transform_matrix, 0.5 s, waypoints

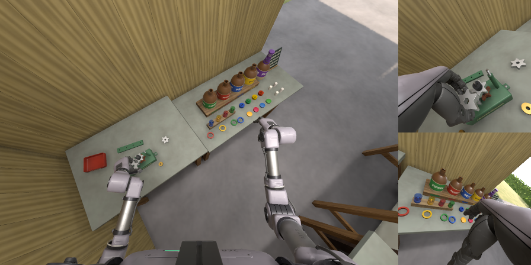R 514 -351 219, 0 0 -100, 100 0 0, 96, tips 15 -12 123, 26 105 124, 5 106 125, -16 106 122, -40 102 103. L 316 382 169, 0 0 -100, -82 -57 0, 39, tips 15 -20 124, 23 -74 126, 5 -75 126, -13 -68 122, -32 -68 109. Base. Camera 216 0 954, 36 0 -93, 0 -100 0
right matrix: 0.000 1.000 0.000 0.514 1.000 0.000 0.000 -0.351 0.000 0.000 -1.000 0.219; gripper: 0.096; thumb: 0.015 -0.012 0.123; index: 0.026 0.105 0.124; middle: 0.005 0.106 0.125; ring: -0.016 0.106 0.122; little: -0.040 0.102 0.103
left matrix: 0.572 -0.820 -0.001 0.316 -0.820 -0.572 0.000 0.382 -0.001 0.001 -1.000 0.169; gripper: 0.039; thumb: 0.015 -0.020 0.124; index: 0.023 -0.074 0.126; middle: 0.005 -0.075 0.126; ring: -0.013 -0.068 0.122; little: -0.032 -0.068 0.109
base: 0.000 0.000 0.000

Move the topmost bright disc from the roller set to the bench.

left matrix: 0.571 -0.821 -0.001 0.268 -0.821 -0.571 -0.001 0.326 0.000 0.001 -1.000 0.064; gripper: 0.024; thumb: 0.017 -0.035 0.121; index: 0.022 -0.066 0.124; middle: 0.005 -0.069 0.125; ring: -0.013 -0.067 0.122
